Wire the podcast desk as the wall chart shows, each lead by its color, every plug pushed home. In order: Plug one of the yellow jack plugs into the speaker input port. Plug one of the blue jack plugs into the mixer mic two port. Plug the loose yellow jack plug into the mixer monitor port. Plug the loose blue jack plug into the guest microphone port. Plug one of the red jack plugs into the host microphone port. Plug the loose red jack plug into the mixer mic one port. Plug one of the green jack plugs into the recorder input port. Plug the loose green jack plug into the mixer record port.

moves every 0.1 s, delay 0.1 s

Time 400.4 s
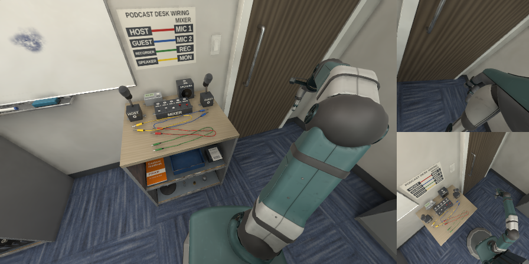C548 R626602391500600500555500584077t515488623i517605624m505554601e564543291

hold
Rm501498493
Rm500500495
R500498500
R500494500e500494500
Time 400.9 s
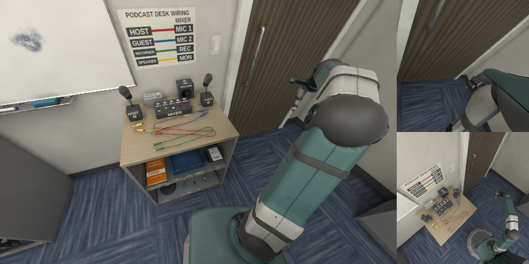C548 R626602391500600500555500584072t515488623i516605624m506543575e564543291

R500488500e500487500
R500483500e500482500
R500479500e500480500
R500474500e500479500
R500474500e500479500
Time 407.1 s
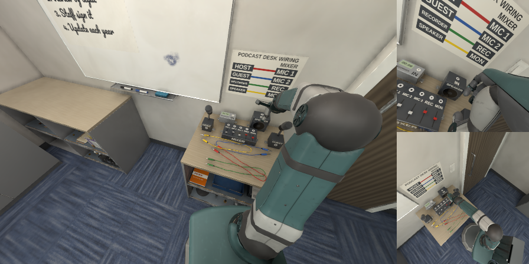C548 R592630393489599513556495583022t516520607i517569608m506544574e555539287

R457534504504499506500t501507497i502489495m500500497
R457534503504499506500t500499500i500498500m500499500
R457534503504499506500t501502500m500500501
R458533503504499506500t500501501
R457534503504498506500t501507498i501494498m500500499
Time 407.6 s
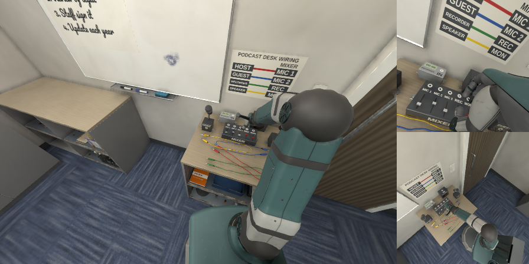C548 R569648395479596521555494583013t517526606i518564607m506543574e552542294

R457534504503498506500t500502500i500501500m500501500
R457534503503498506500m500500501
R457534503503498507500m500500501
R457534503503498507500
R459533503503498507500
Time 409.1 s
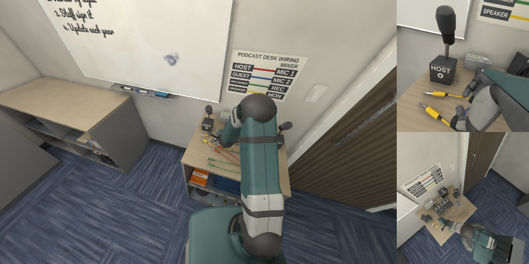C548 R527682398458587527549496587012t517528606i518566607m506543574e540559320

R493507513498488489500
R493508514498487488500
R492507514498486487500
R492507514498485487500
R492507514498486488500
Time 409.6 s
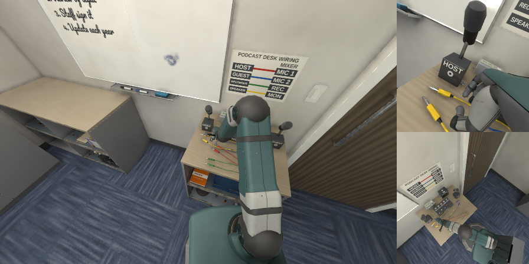C548 R524686404472595516527492596012t517528606i518566607m506543574e538563323

R492508514498486488500
R492508514499485488500
R492508513499485488500
R492508513499485488500
R491508513498485488500
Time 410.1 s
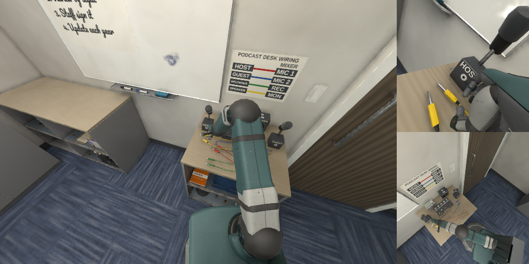C548 R521690411492599507498492600012t517528606i518566607m506543574e535569327

R492509512498486489500
R494513510499489492500
R496517507500492494500
R497517503
R499513501
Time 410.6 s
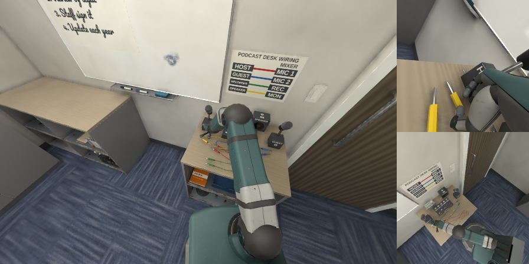C548 R518697417508600505474498597011t517528606i518566607m506543574e532577332

R500508500
hold
hold
R500503500t501504499i500497499
Rt502514495i502487495m500500497
R500504499499503502500t503523489i504480489
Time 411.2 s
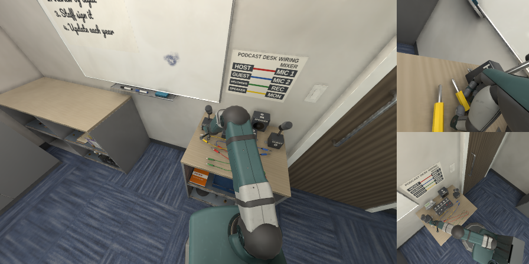C548 R517700418509599506473497596009t517530605i518565606m506543574e532580334

R500503498499506504500t503522489i504480489m500500497
R500502495498509507500t502516492i503485493m500500497
R499501494498512509500t502512495i502489496m500500497
R499502493498514511500t502508497i502491497m500500497
R499502493499515511500t502505498i501493498m500500497
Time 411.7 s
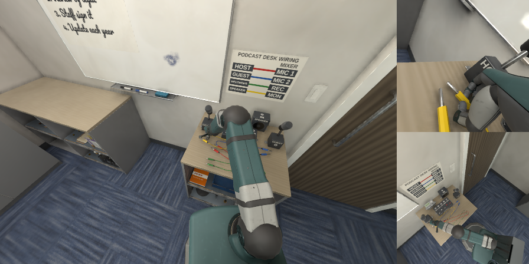C548 R516701416498600503488497599000t517537604i519560605m506543569e532579333

R500502494499514511500t501502499i500495499m500500497
R500502496500514511500t501500500i499498499m500500497
R500502497501514512500t501499501i500499500m500500497
R500502497501514512500t501498501i500501500
R500502498502514512500t501497502m500501499
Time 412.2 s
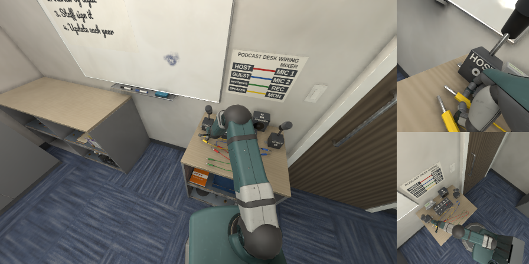C548 R515700414478597506515497599001t517536604i518561606m506543565e533578333

R501502499503514512500t501496502i500501500m500501501
R501502499503513512500t501499502i500498500m500500502
R500502499504512512500t501500502m500500503
R500502499504509509500t500503500i500496499m500500501
R501502499502506506500m500501499
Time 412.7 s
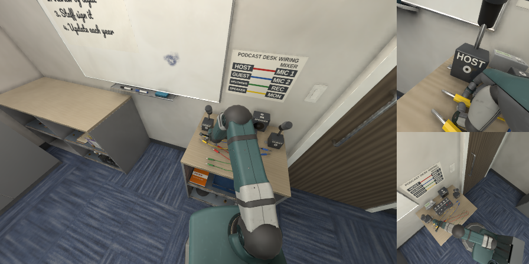C548 R514700414460590519537497593003t518535605i518561607m506544566e533579333

R501502499501503504500t499501501i500498500
Rt500500501i500499500m500500499
Rm500499502
Rt500499501m500499503
Rt500500501m500499504
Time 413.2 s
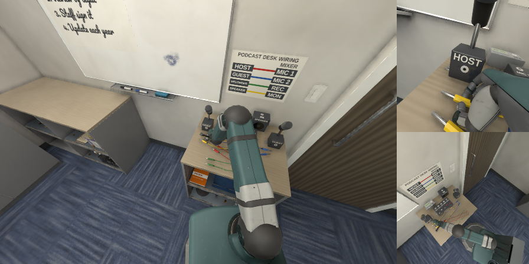C548 R514700414457588522541497591002t518535605i518561607m506544566e533579333

Rt500504499i501495498m500500502
R500503500t501509496i502490495m500501500
Rt501512494i502488493m500501498
Ri502489494m500500497
Rt501512494i502488494m500500497
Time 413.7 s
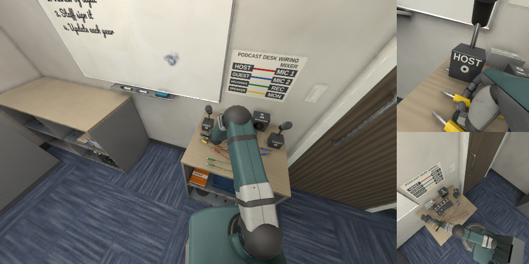C548 R514700414457588522541497591001t518536604i518559606m506544566e533579334

hold
Rm500501498
hold
hold
R501492500500500500500
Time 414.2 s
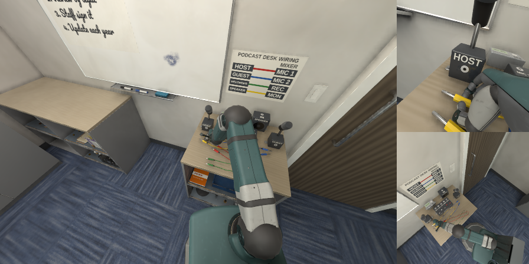C548 R514700414457588522541497591001t518536605i518559607m506545563e533579334

R504481500500500499500
R514472502502498495500
R525469503503496491500
R535472504503494487500
R542476505504493484500
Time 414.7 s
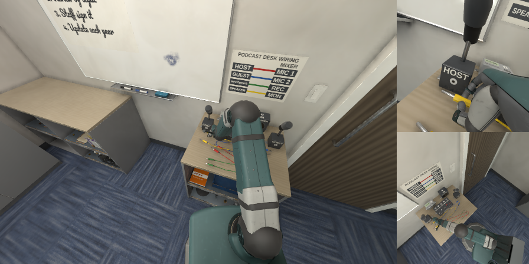C548 R522688415465591523536490593001t518536605i518559607m506545563e537571329

R544478505504493483500
R545478506503493483500
R545478506502493482500
R545478507502493482500
R546479508502493482500
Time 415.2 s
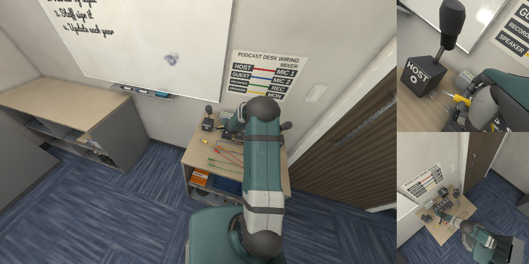C548 R547676418492596526518476595001t518536605i518559607m506545563e546564324

R546479510502494482500
R546480511501494482500
R545480513500494482500
R546479514500494482500
R547480515500494482500
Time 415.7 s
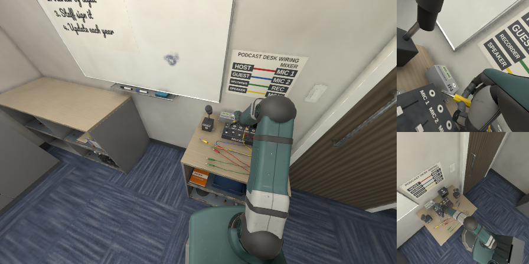C548 R572665425521594528497472596001t518536605i518559607m506545563e554561321

R547481516499494482500
R547481518499494482500
R547481519499494482500
R547481519498494482500
R546482519498494482500
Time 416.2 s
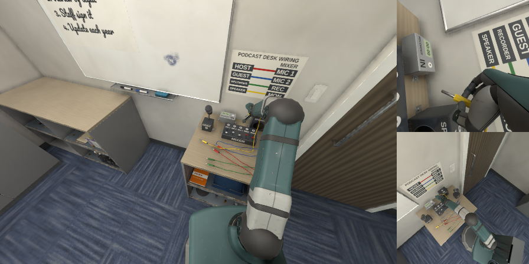C548 R598654435548583530477478595001t518536605i518559607m506545563e561564322

R545482519498494482500
R546483519497494482500
R543485518497495483500
R532495513498496488500
R518504508499498492500
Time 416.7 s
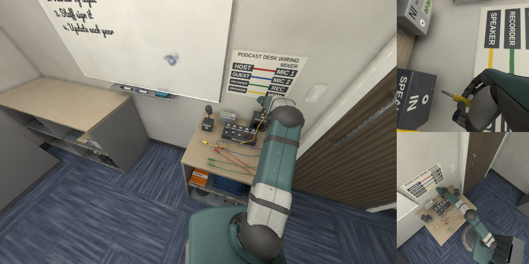C548 R622645445568566532463493593001t518536605i518559607m506545563e569574326

R509505503500499496500
hold
hold
R499500500
R499501500
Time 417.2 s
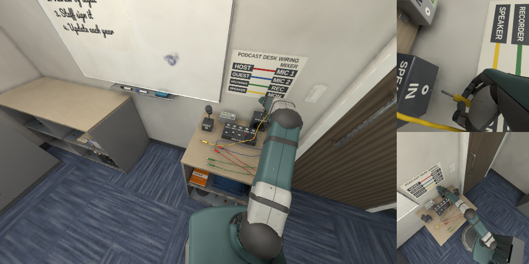C548 R626646446571562533461496592001t518536605i518559607m506545563e572578328

R499503499500499498500
R498505497501498495500
R498507495501496492500
R497511494501496491500
R498514495501497494500
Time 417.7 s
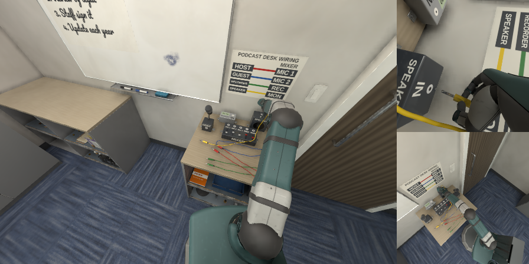C548 R625649445575556537457498590001t518536605i518559607m506545563e571577327

R499514497500499497500
R500508499
R500503499500500499500
hold
R500499500
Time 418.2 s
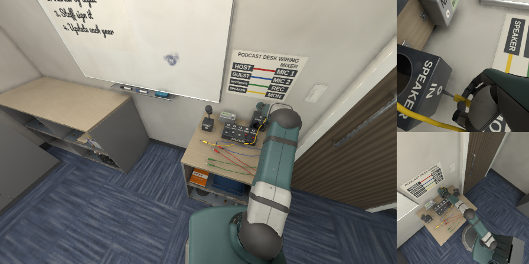C548 R625654444576552538455500589001t518536605i518559607m506545563e571578328

hold
hold
hold
R501502503502500499500
R503503505504500498500
R503504506
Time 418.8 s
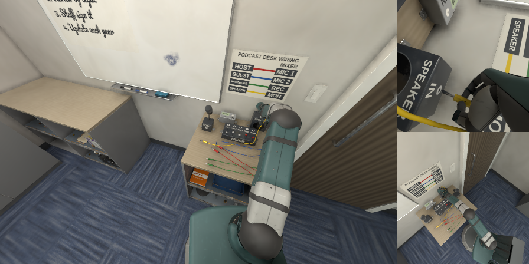C548 R625654445577550540455498589001t518536605i518559607m506545563e571579328

R503504506
R502504505
R502504504
R501503503
R501504501
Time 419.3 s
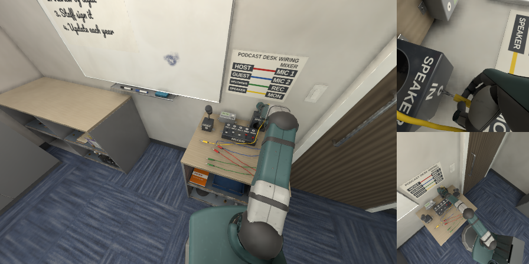C548 R627655447577549540455497589001t518536605i518559607m506545563e572583330

R500506500
R500507500
hold
hold
R500505500
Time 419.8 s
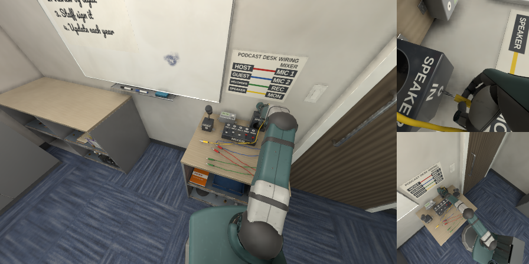C548 R627656448577549540455497589001t517537605i518559607m506545563e573584331

R500501500
R500497499
R499496496
R497495493
R496496491501500499500
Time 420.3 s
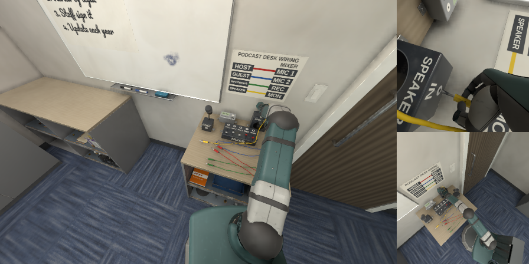C548 R626654446577549540455497589001t518536605i518559607m506545563e572582330

R495497491
hold
R499500498
hold
hold
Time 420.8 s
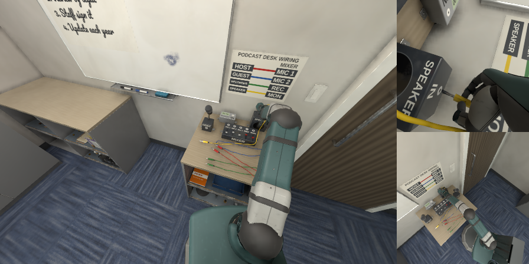C548 R625654444577548541455497589001t518536605i518559607m506545563e571578328

R504501506498500501500
R507504512496501502500
R506505511497501502500
R503504506
R501503502
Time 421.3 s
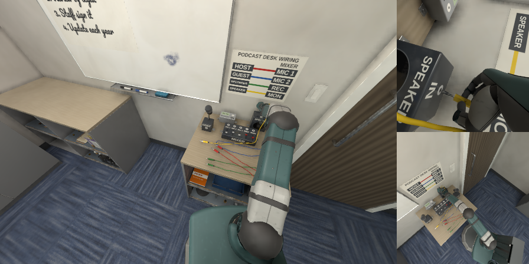C548 R627655447577552538456499590001t518536605i518559607m506545563e572583330

R500504501
R500506501
hold
R500506500499500500500
hold
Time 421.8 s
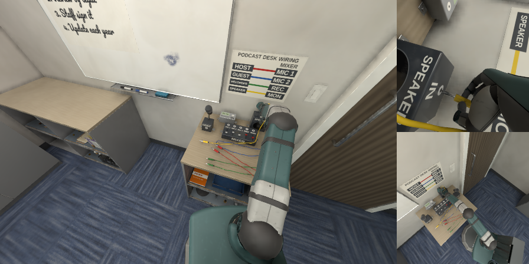C548 R628656448577552538456499590001t517537605i518559607m506545563e573584331

R500506500
hold
hold
R500502500
R500499500
R499496498
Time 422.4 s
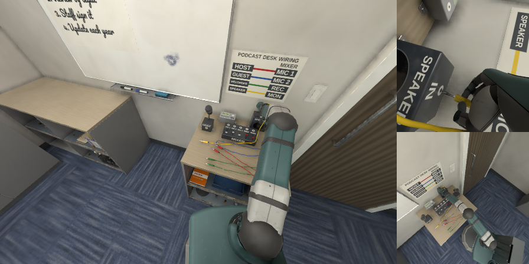C548 R627656448576552538456499590001t517536605i518559607m506545563e573584331

R498495496
R497495494
R496498494
R497499496
hold
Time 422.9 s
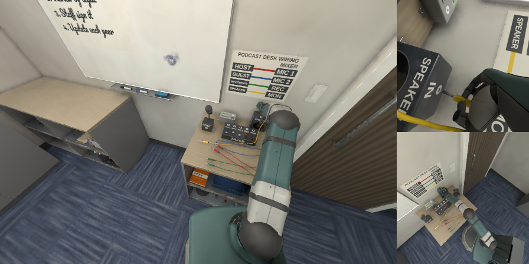C548 R626654446576552538455499590001t518536605i518559607m506545563e572581329

R500500499500500500500
hold
R501500501
R503502506
R505505509499500499500
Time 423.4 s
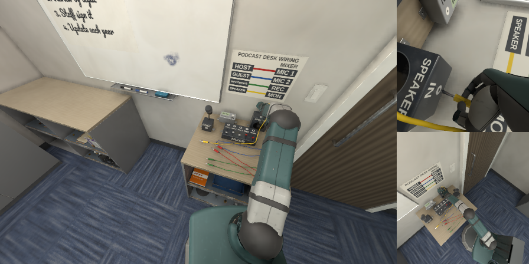C548 R626654446576552539455499590001t518536605i518559607m506545563e572580329

R505505509
R503504506500500500500
R501503503
R500505501
R500506500
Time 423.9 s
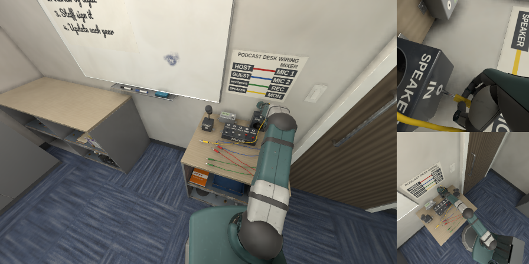C548 R628656449577552538455500589001t518536605i518559607m506545563e573585331

R500507500
hold
hold
R500501499
R499497499
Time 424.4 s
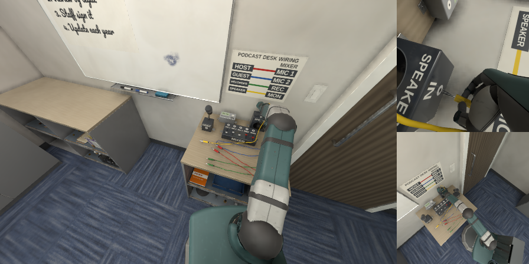C548 R628656449577552538455500590001t517537605i518559607m506545563e573586332

R498496496
R496496492
R495496489
R494497489
R494499490
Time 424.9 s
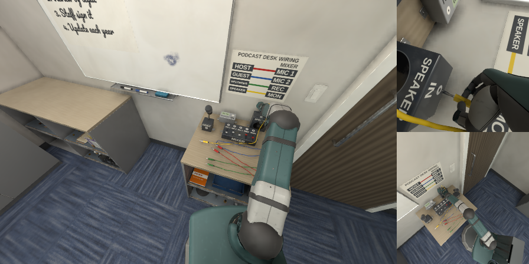C548 R626654445577552538455500589001t518536605i518559607m506545563e572581329

R495500490
R497499494
hold
hold
R501500500
hold
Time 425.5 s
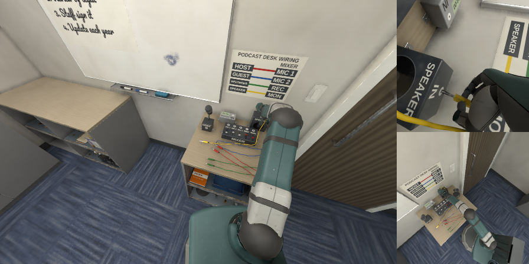C548 R624654442576552539455500589001t518536605i518559607m506545563e571577327

hold
R501500500
hold
hold
hold
R502502505502500499500
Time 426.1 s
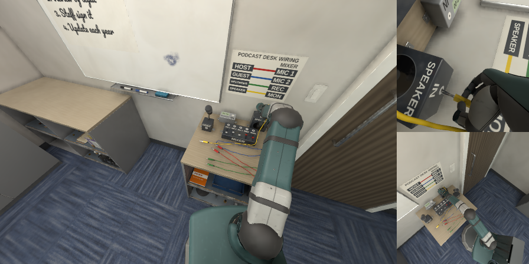C548 R624654442576552538455500589001t518536605i518559607m506545563e571577327

R504505510503500499500
R504506510
R503503506501500500500
R501502502
R500503501
